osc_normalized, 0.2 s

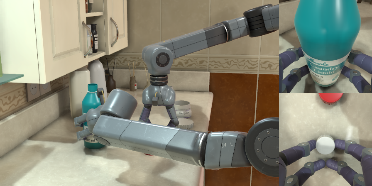R 562 -355 899, 0 0 -100, 100 -6 0, 32, tips 22 -25 176, 22 26 176, -22 10 171, -22 -10 171. L 767 -278 942, 44 -75 -50, -86 -51 0, 62, tips 22 41 175, 22 -40 175, -22 -40 175, -22 41 175. Camera 498 814 1340, 11 -96 -24, -99 -11 -1

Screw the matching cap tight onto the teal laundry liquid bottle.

[0.001, -0.001, 0.015, 0.000, 0.000, 0.000, 0.78, 0.000, 0.000, 0.000, 0.000, 0.000, 0.000, 0.000, 0.000, 0.000, 0.000, 0.000, 0.000, 0.000, 0.000, 0.000, 0.000, 0.000, 0.000, 0.37, 0.000, 0.000, 0.000, 0.000, 0.000, 0.000, 0.000, 0.000, 0.000, 0.000, 0.000, 0.000]
